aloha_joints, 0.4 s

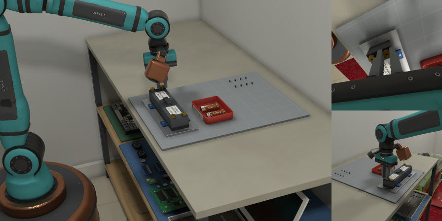R joints 0 -5 114 0 71 85, 594 0 74, 0 0 -100, 100 8 0, 14. Camera 541 -1786 898, 3 89 -46, 100 -7 -7
[0.003, -0.080, 1.984, 0.005, 1.232, 1.490, 0.13]

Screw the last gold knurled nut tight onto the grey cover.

[0.002, -0.079, 1.986, -0.001, 1.229, 2.539, 0.00]
